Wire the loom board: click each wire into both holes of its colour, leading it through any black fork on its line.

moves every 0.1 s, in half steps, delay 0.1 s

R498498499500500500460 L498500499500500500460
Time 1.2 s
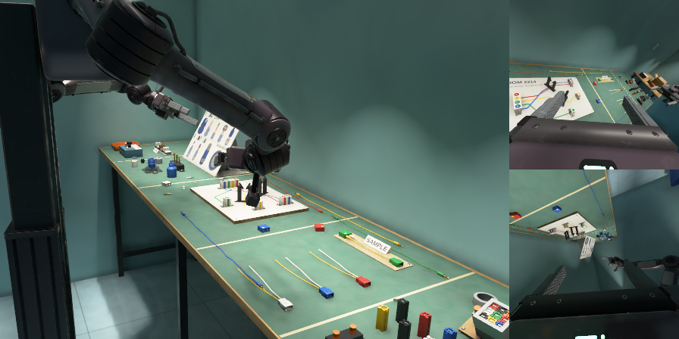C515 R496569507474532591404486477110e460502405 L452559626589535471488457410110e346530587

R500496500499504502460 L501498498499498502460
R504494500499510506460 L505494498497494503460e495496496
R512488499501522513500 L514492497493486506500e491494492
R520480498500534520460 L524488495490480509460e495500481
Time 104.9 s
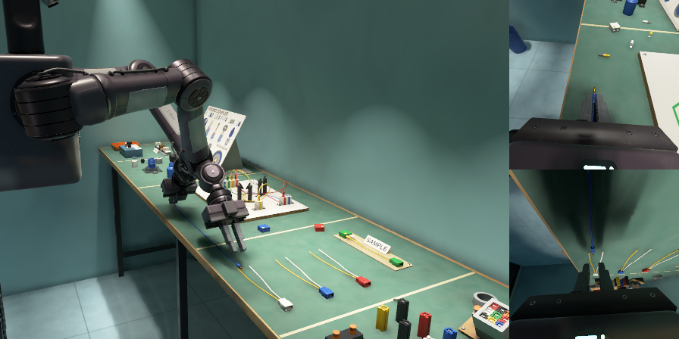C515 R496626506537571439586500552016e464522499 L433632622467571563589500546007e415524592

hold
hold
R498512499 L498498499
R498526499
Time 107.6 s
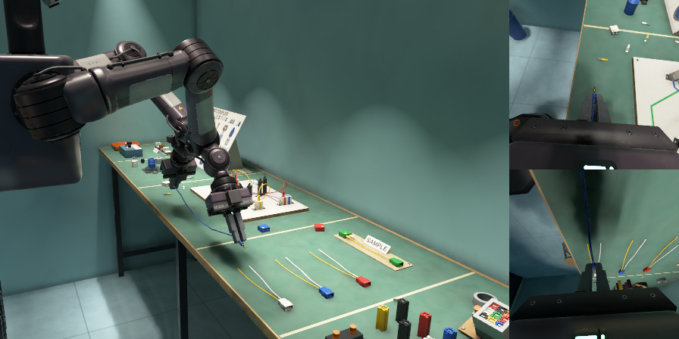C515 R496613505528585454588497548007e474501478 L435612619475585547586498550007e396503603

R508404481546510521500e525440338 L516404467459490471500
R508422481546510521500e518474338 L517422466458490470500
R511446481546510521500 L518448464457492471500
R512466479548510522500 L521466461457492471500
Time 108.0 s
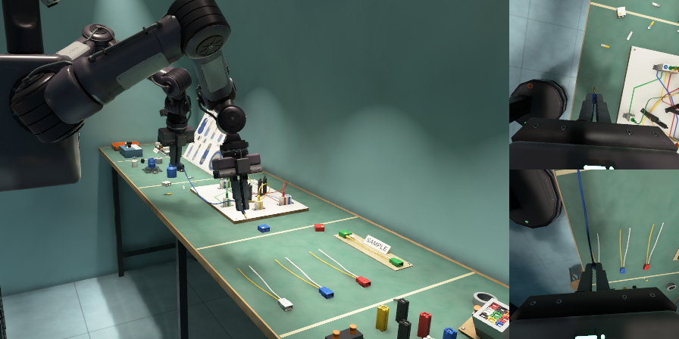C515 R498593501511598486591496540007e477493441 L438593611494598516582496557007e372498611

R512476479550510523500e499560351 L522474459457490471500
R514476478551510522500e489578361 L523476455456490468500
R511480478546510521500 L526480447458490470500e443554521
R505484486542510518500 L527484445463492473500e461554516
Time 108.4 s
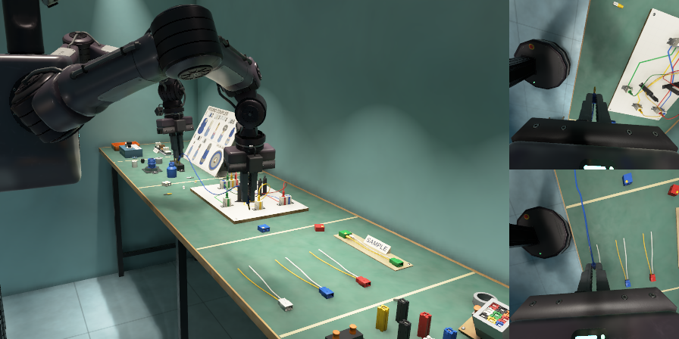C515 R501587497494597523595498532007e474506411 L444587602517597484577498564007e357508616

R502492497531508512500 L523492458472494480500e480532508
R500498503519504508500 L518498468484496488500
L508500481492498494500
hold
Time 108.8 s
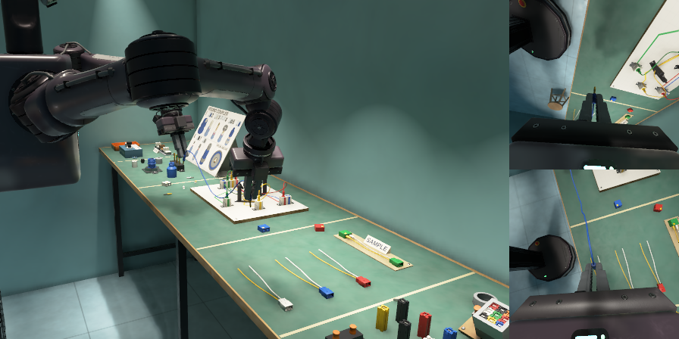C515 R502586496488590542596500528007e471512403 L449586593529590468574500567007e353512618

hold
hold
R497498498
L498498499
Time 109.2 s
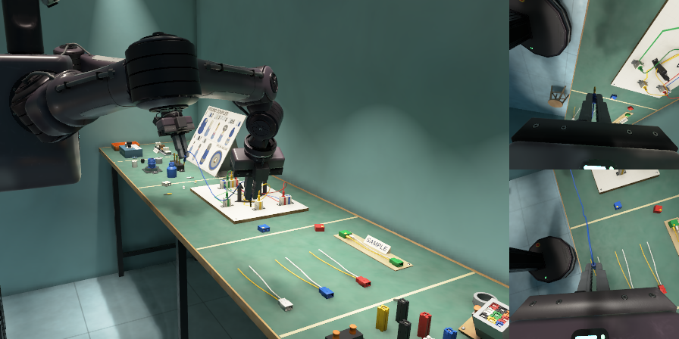C515 R502586497488590542596500528007e471512403 L449586593530590467574500567007e353512618

hold
R497500500
hold
hold
hold
